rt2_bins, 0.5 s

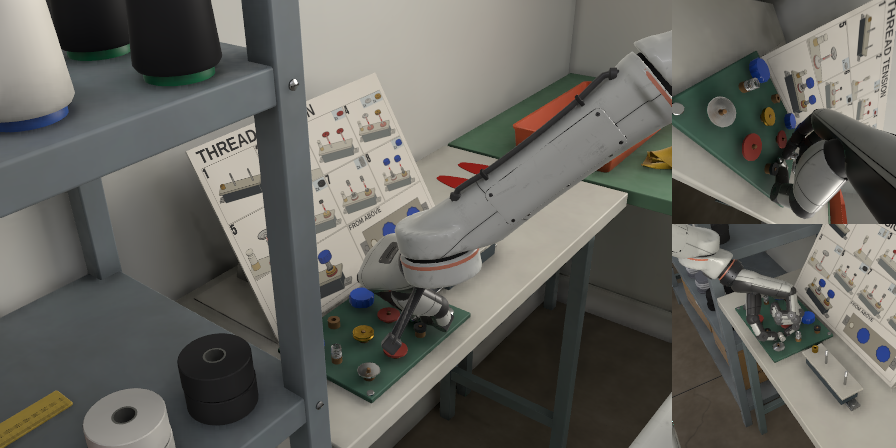R 500 124 12, -4 -56 -83, 100 -6 0, 5, tips 24 47 155, 26 84 157, 9 62 96, -14 58 86, -30 57 78. Base. Camera -41 831 656, 62 -62 -48, -72 -69 -5

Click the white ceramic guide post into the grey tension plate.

0 128 128 128 128 128 128 232 128 125 128 127 132 128 127 128 135 128 127 135 128 126 134 128 128 128
